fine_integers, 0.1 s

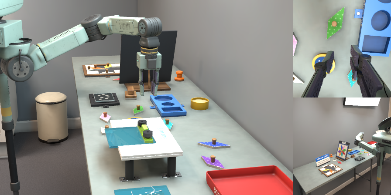R 762 -81 107, -2 5 -100, 95 32 -1, 34. Base. Camera 856 -1700 589, -6 95 -30, 100 6 1
76193,-8069,10672,-18009,-25127,-417,3423,0,0,0

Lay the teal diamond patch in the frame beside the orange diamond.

79560,-12282,10423,-18583,-25019,-332,3424,-2,3,-1
